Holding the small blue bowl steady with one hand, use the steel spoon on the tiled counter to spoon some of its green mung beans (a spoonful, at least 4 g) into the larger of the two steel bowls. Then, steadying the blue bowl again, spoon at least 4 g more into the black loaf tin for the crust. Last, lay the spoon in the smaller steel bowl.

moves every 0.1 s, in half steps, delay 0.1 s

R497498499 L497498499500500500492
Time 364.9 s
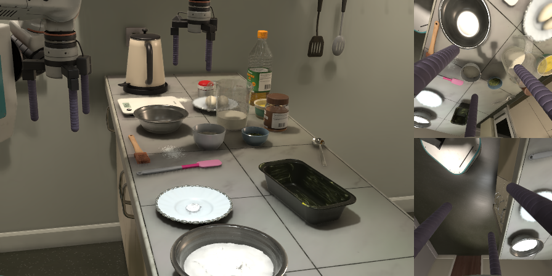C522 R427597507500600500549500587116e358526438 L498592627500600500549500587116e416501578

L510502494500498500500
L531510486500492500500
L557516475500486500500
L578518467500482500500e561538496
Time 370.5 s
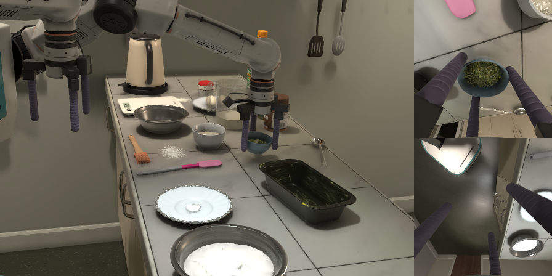C522 R427597507500600500549500587116e358525438 L541635567501600500478500598084e446541557

L493520441500484500500
L495530468500492500500
L497532488
L498528497499500498519
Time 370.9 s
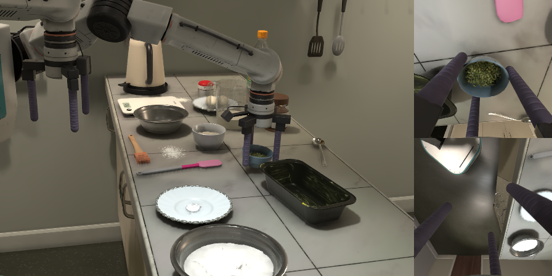C522 R427597507500600500549500587116e358526438 L540640556500600501468499595084e446545554

L498514501
L497504502
hold
hold
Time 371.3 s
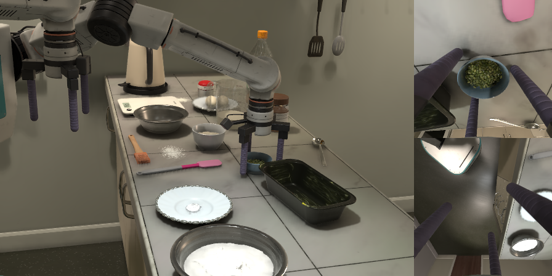C522 R427597507500600500549500587116e358526438 L540644556501600500468500595103e446546553

hold
hold
hold
hold
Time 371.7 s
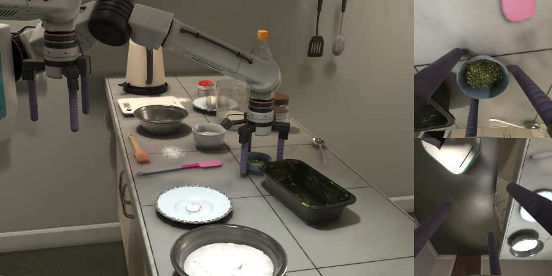C522 R427597507500600500549500587116e358526438 L540644556501600500468500595103e446546553

hold
hold
L498498501
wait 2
R512502504510504501500 L498472501
R527508507518506503500 L499448503500498500460
R538512510525510504500 L511434503496492498460e498482513
R547514512532512502500 L522442506493486492460
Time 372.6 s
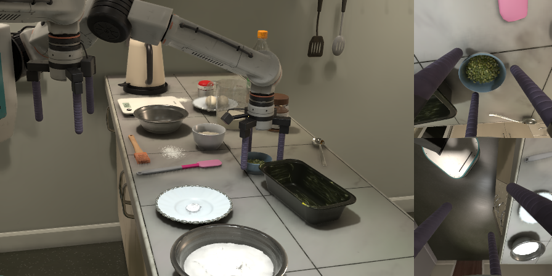C522 R430598508499600507551495586116e360529436 L540638556501600500467500595099e445544554

R550514514534514503500 L538464510491478489460
R550512514535514505500 L548488514487472487460
R553512515535514505500 L553500515486470485500
R555512514534514503500 L553500515486470485500
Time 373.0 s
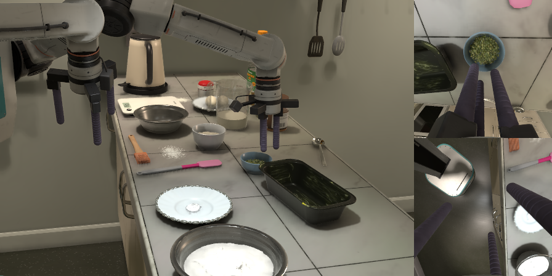C522 R441601511497595531560477577116e365540431 L548630558509599494454509588019e447542558

R553510515534512503500 L552500513488470484500
R550510514534512503500 L550498514488470484500
R552512513534514503500 L549498513485470483500
R553510510534514503500 L550498514485470483500e520526509
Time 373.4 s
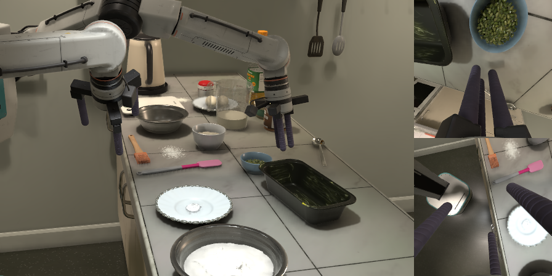C522 R453604514498584555568461562116e370554428 L560631561522597488436523574020e451544562

R554508512535514505500 L553498515488470484500
R554508512535514505500 L553498515488472484500
R553508510534514503500 L551498516488470484500
R553510510534514503500 L552498518487470482500
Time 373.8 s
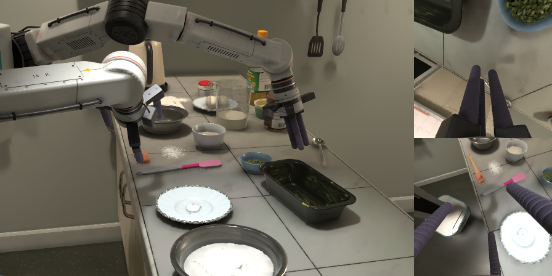C522 R466607516502567575575450543116e375567428 L572631564536592485425538555020e454548564

R553508510534514503500 L551498516487470482500
R553508510534514503500 L551498516488470484500
R555506509535514505500 L550496517488470484500
R555506509535514505500 L547498516488472484500
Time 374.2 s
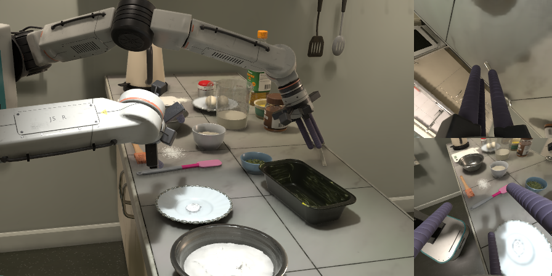C522 R479609519509543590581444519116e381585431 L586632568551585487420552530020e458554567

R553506508534514503500 L540496513489476486500
R553506508534514503500 L529498510491482489500
R553506508534514503500 L515496505496490493500
R552506506533514504500
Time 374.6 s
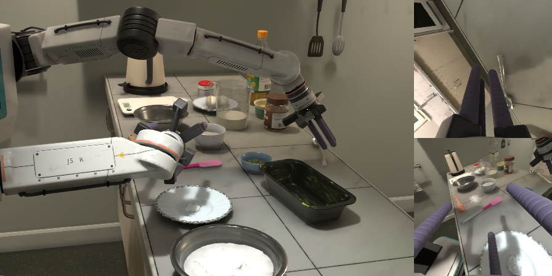C522 R491611520516522596583445499116e384596436 L594632571560580490421560514020e460558569

R544504504530512503500
R532502502523510503500e515546537
R517500501513506502500e512530528
hold
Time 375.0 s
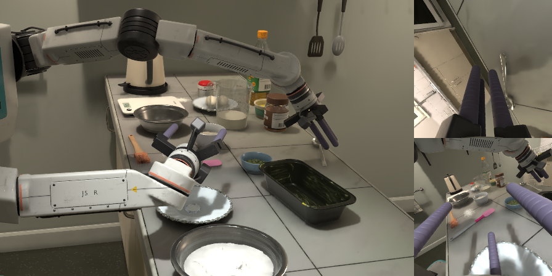C522 R501612521524502597584450480116e388607444 L595632571561579491422561512020e460559568

hold
hold
hold
R496498500
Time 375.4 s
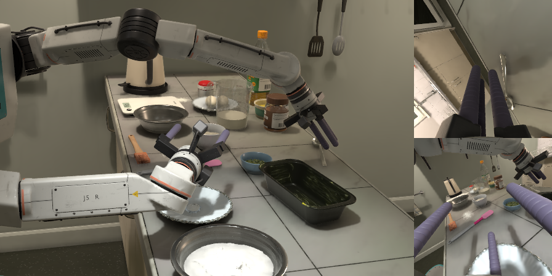C522 R502612522525500597584450478116e388608445 L595632571561579491422561512020e460559568

R493496500 L496496500
R493494500
hold
hold
hold
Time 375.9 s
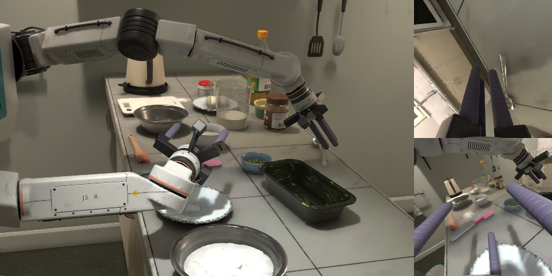C522 R501612522525500597584450478116e388608445 L594632571561579491422561512020e460559568

L495514499498500501500
L495530499499500503500
L496536498e510540501
L496532498
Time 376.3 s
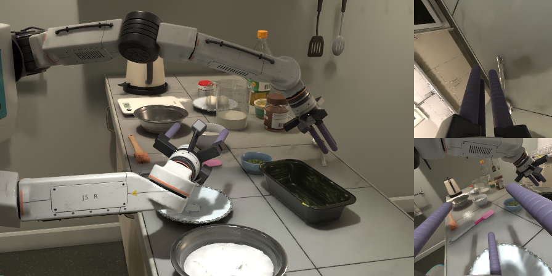C522 R501612522525500597584450479116e388608445 L594636571560580490421560512020e460560569

L496518498
hold
hold
hold
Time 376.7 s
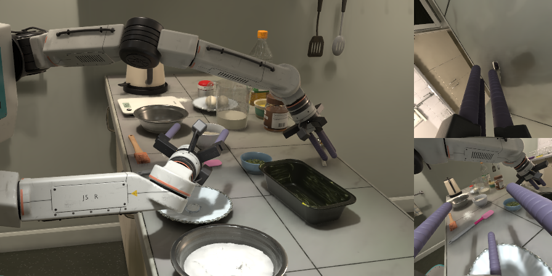C522 R501612522525500597584450479116e388608445 L594640571560580490421560512020e461564568

hold
L496500500
L496504500
L496506500
L496506500
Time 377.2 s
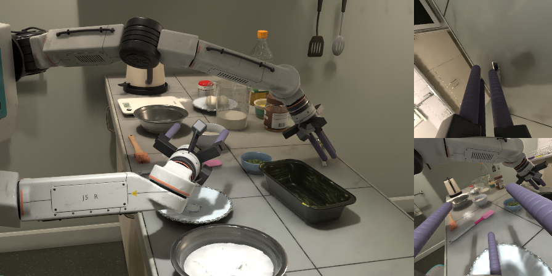C522 R501612522525500597584450478116e388608445 L594641571559580490421560512020e461564568

L496506500
L496506500
L496510500
L496514500
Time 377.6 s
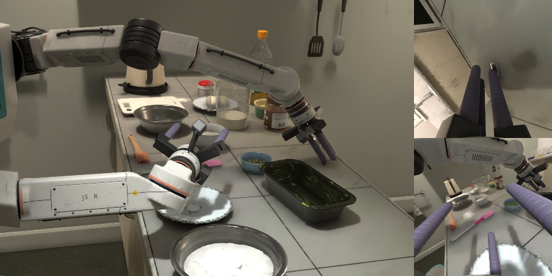C522 R501612522525500597584450479116e388608445 L594642571560580490421561512019e461565568

L497498499
hold
hold
hold
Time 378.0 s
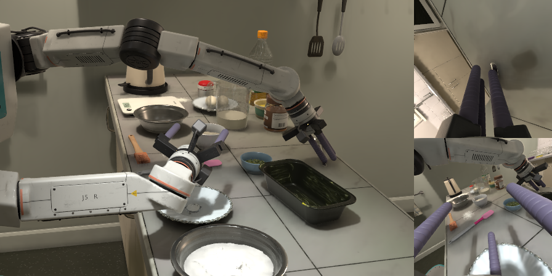C522 R502612522525500597584450478116e388608445 L595642571560580490421560512020e461565569

hold
hold
L480500502501500506500
L465502504503500512500
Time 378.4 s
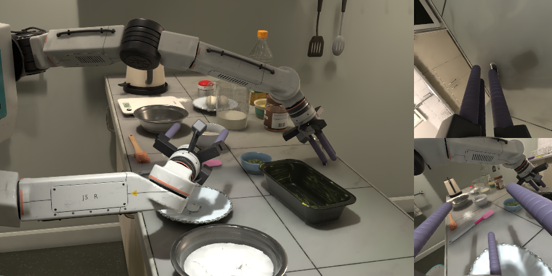C522 R501612522525500597584450478116e388608445 L594642571559580490421560512019e461564568

L453504507504500514500
L449504507503500517500
L447504508502500520500
L447504508503500521500
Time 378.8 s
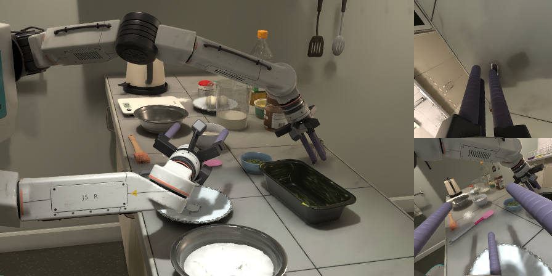C522 R501612522525500597584450479116e388608445 L586642572551585492416552513019e459560566

L447504508503500521500
L447504508505500520500e495500491
L445504509504500519500e494498490
L446504507502500520500e498498497
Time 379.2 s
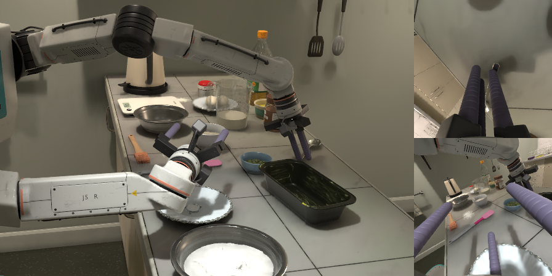C522 R501612522525500597584450479116e388608445 L574643574537593495408537515019e456555564

L447504508502500520500
L453504507504500519500
L470502504
L487500501
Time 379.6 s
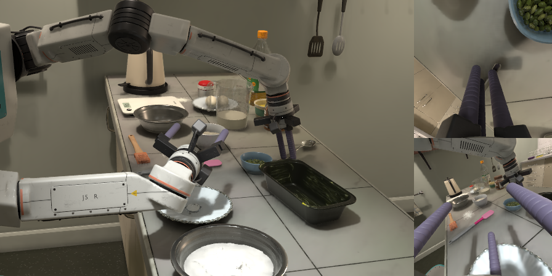C522 R501612522525500597584450479116e388608445 L564644575525597496404525515020e455553563

hold
hold
L485500506
L474500511
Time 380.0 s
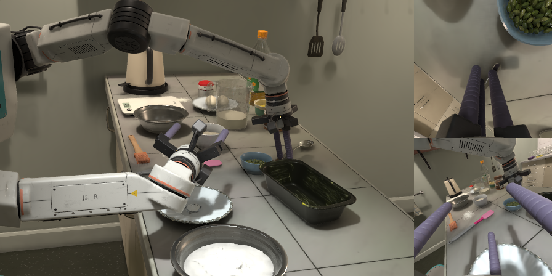C522 R501612522525500597584450479116e388608445 L564644575524597497404524515020e455553563

L466500513
L467500515
L469500514
L470500513
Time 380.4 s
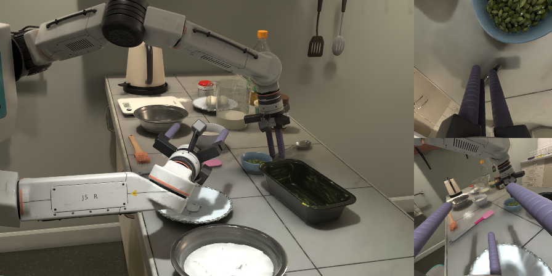C522 R501612522525500597584450478116e388608445 L557644578524597496404525515020e451547560

L480500510
Le502510496
hold
hold
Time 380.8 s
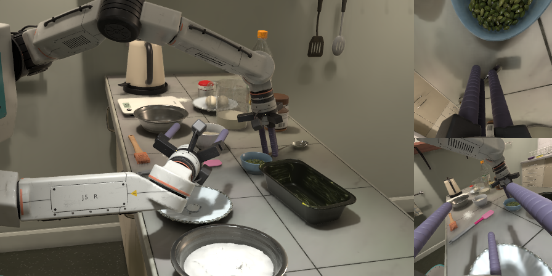C522 R501612522525500597584450478116e388608445 L554644580524597496404524515020e450546559

L494480501501506502500
L492464502501512502514
L496462505501522502500
L497476507503532505500
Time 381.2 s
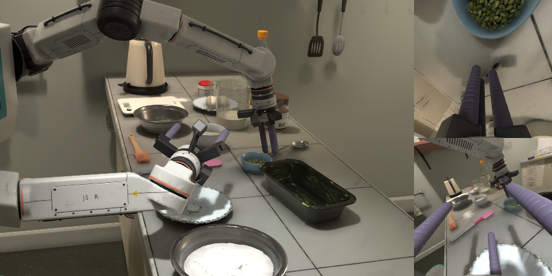C522 R502612522525500597584450479116e388608445 L553640580523597495405523522020e449542561

L501488506503536505500
L503492505503536505500e522514524
L504492507505536504500e519516521
L504492507505536504500e521516523
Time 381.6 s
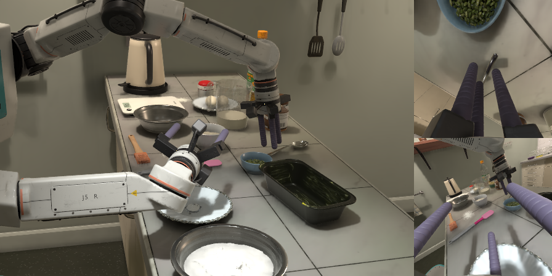C522 R501612522525500597584450478116e388608445 L554638582518598493412519544034e451542565

L502494508505536504500e519514524
L502494508504538502500e517516520
L502494508505536501500e517516520
L501494506507536503500e514516520
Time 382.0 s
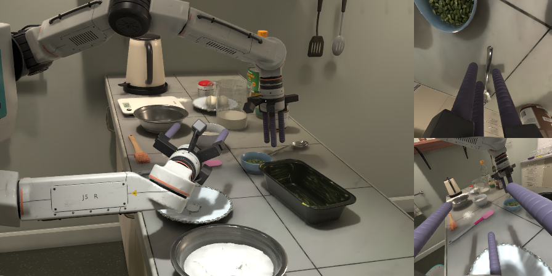C522 R501612522525500597584450478116e388608445 L556637584512599492430514570034e455544570

L501492506507536503500
L501492506505536501500
L502494508505536501500
L502494508505536501500
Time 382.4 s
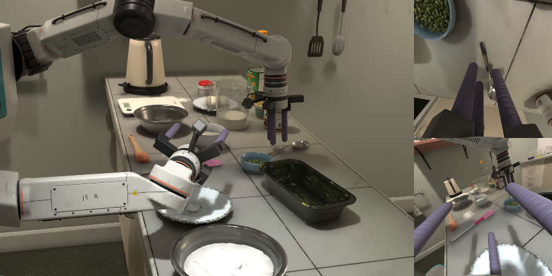C522 R502612522525500597584450478116e388608445 L557636585509599494449510585034e457545573

L504492507505536501500
L504492507507536503500
L502494508507538503500e512526512
L502494508505538501500
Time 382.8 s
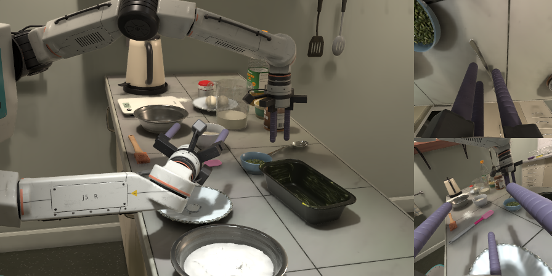C522 R501612522525500597584450478116e388608445 L558635587505600497478504597034e459548577

L502494508505536501500
L503492510506536499500
L502494508506536499500
L504492507507536500500
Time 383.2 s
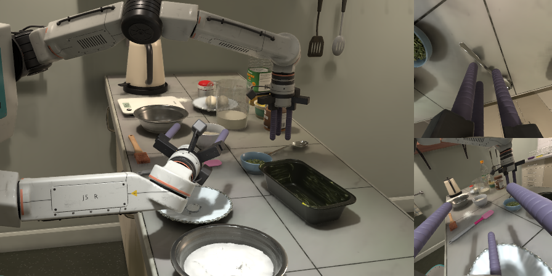C522 R502612522525500597584450479116e388608445 L560634589504600500506500600034e461549579

L504492507507536500500
L503494510506534499500
L502494508503530498500
L500494504503522498500
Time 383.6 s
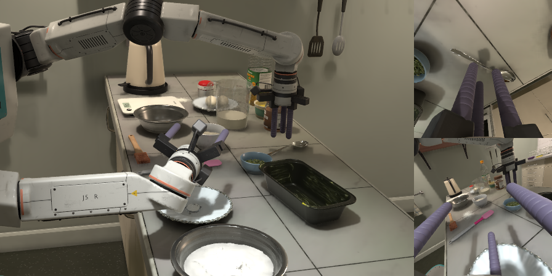C522 R502612522525500597584450478116e388608445 L561633591504600504532495595034e461550580

L498496501502512499500
hold
hold
L496516500502506499500e506522494
